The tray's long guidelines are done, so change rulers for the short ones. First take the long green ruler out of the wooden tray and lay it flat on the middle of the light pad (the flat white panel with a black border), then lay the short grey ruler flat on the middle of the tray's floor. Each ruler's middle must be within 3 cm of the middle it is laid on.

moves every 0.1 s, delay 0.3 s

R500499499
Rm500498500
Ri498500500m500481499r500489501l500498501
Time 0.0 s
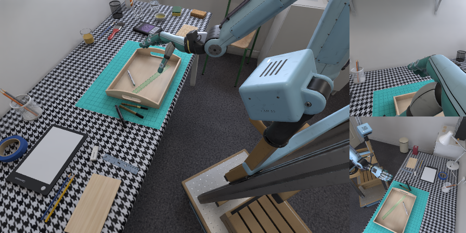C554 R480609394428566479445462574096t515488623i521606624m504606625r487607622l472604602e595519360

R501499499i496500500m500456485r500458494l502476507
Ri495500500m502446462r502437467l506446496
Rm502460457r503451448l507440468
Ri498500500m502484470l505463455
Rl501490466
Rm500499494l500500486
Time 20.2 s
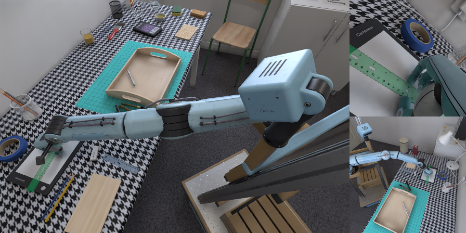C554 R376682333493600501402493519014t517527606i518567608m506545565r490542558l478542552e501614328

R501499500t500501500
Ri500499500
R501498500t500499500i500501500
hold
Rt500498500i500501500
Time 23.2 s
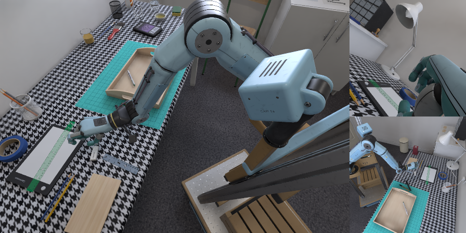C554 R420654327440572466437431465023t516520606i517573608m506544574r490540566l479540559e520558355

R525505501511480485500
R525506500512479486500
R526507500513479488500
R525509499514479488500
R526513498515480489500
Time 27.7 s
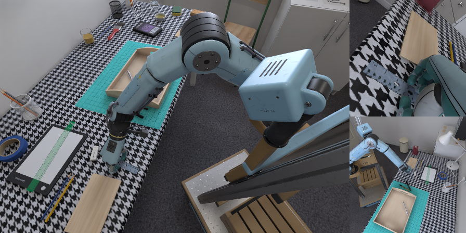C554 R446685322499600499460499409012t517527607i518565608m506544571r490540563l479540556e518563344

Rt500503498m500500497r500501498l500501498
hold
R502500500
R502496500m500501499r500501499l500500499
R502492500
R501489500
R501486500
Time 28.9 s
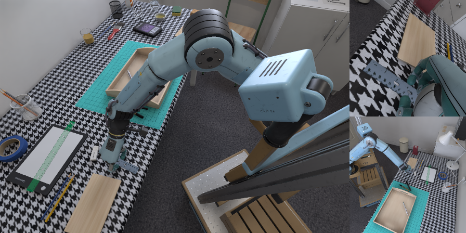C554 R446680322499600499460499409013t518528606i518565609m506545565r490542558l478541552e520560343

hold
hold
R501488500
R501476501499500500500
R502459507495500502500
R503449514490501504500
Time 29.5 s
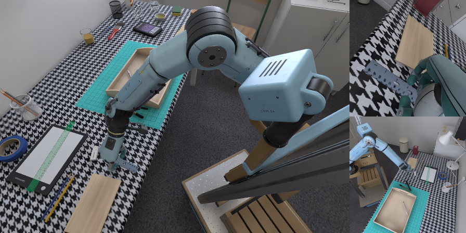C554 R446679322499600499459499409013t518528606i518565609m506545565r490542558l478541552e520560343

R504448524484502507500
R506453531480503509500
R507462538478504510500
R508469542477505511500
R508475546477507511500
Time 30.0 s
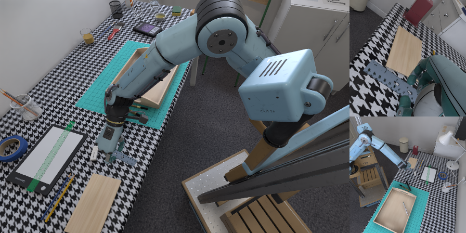C554 R447662328493599486459485410012t518528606i518565609m506545565r490542558l478541552e527551351

R508479548478508511500
R508484548479509512500
R508487549480510512500
R509490551480512512500
R510491554482513512500t499502499i501494497r499501499e501510539
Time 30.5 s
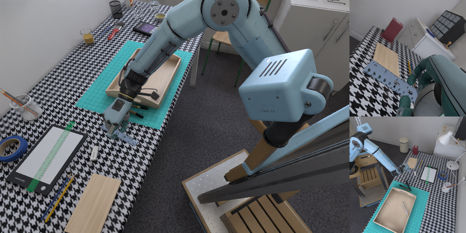C554 R449653342479590462456456421012t518528606i518565609m506545565r490542558l478541552e530549369

R511492561486515510500
R511493566490517508500
R512495571494518505500
R512497573497519503500
R512498573499519501500
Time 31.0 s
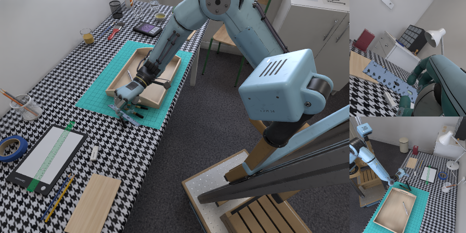C554 R452648365456574448453432444013t517527607i518565608m506545565r490543557l478541552e532551384

R511499573500519500500
R511500573500519500500
R511501573500519500500e509503521
R511503572502519498500
R510504569504518494500
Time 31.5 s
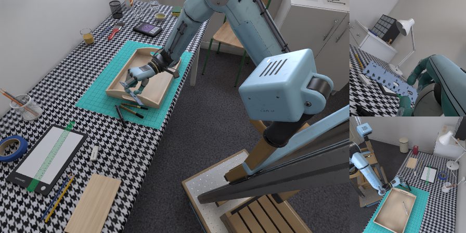C554 R455647390444571458443430457013t517527607i518565608m506545565r490543557l478541552e537551395

R508505562506517489500
R506505555507515484500
R505507549508513480500
R504508546508512478500
R504511544509510477500
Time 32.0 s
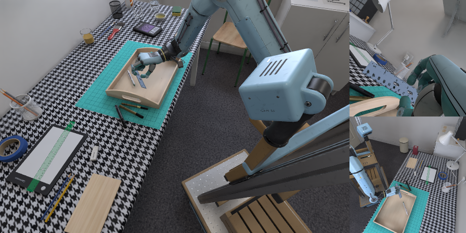C554 R458649417441576474430435470013t517527607i518565608m506545565r490543557l478541552e541551399

R503513543508509477500
R503518541508508477500
R502523539507507476500
R501530534507505476500
R500537529507504476500
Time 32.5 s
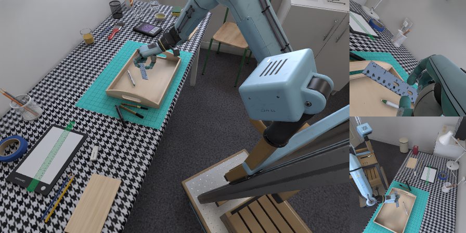C554 R461656437466593490410464477013t517527607i518565608m506545565r490543557l478541552e540550397

R500545522506503479500
R500551514505502483500
R500548507503501489500
R500539503502500494500e481525502
R501527501
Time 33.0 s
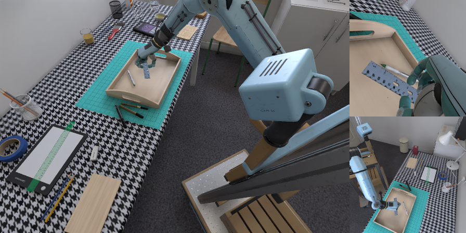C554 R462669448492600498402492480013t517527607i518565608m506545565r490543557l478541552e530560397

R501519499
R501511499
hold
hold
hold
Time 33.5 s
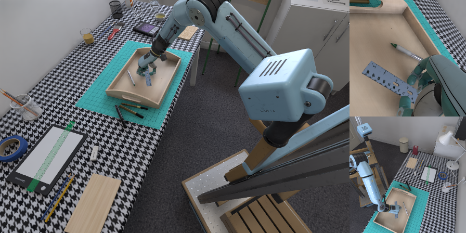C554 R463682450500600500402500480013t517527607i518565608m506545565r490543557l478541552e525567398

R501500499t499501500i500497499
R501499499t500500501i500499500
Rt500499500i500501500
hold
R501498499t500498500i500502500
R500496499t500498500i500502500
R500486499t499493501i499507500
R500475499500500501500t499494500i499507500m500499505r500498504l500500502
R501463500499500506500t500496499m500499507r500499504l501497503
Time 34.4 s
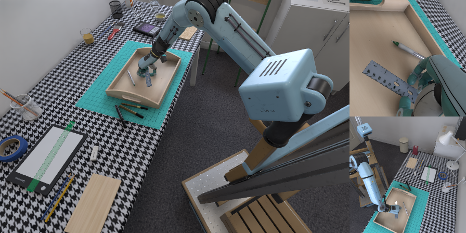C554 R463683449500600500402500480016t517525607i518567608m506545565r490543557l478541552e525567398

R503458500498500512500t500500499i499501500m500499507r500500504l501498505
R504459501496500518500t500498500i499503500m500500504r500500504l500500503
R505465500495500522500t499494502i499506501m500500502r500500502l500501503
R505470500494500524500t499491507i499509506m500500501r500500502l500500502
R505473500494500525500t499490511i499509510m500500501r500500502
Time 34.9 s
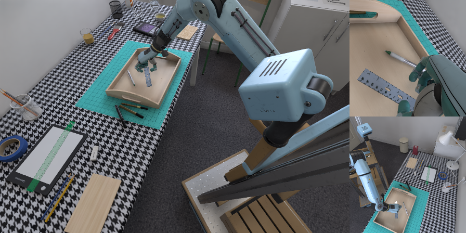C554 R463670449488599497403487480025t516519607i516574608m506543573r490541563l478539557e530560398

R505474501494500526500t499491511i499506511l501500501
R504474501495500526500t499495507i500503507r500499501l501500501
R504475501495500526500t498498503i500503504
R504475500495500526500t499500501r500499501
R504475500494500525500t501500501
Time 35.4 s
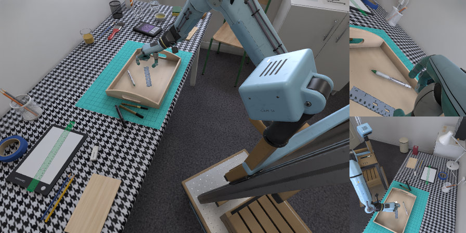C554 R463660449459591491411458482044t515506620i515586620m506543574r490541565l479539559e540556406

R504474500495500524500
R503473500496500519500t501499500
R502474500497500514500
R501480500498500509500
hold
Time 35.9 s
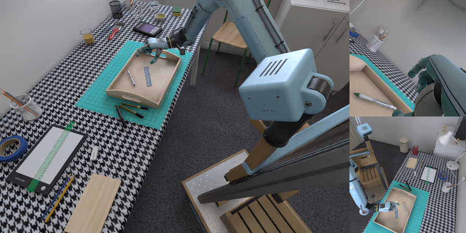C554 R463650450433573486429432485045t515506621i515588622m506543574r490540566l479539559e545557413

Rt499500500
hold
Rt499500500
Rt499500500
hold
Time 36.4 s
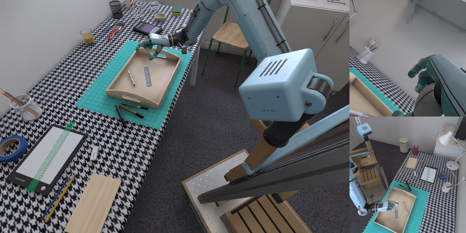C554 R463645450427567485434426486045t514506621i515588622m506543574r490540566l479539559e546556414

hold
R500499498
hold
hold
hold
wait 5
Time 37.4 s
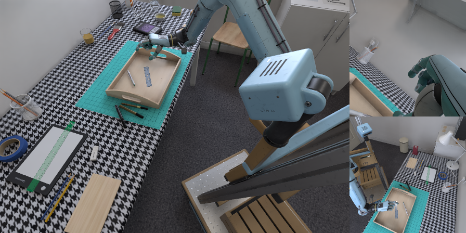C554 R463645449427567485434426486045t514506621i515588622m506543574r490540566l479539559e546556414

hold
hold
hold
hold
hold
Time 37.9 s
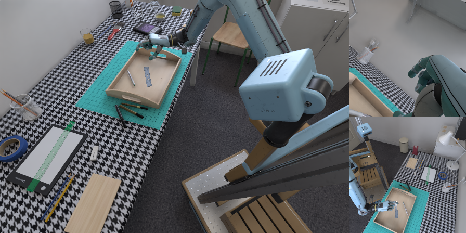C554 R463645449427567485434426486045t514506621i515588622m506543574r490540566l479539559e546556414

done
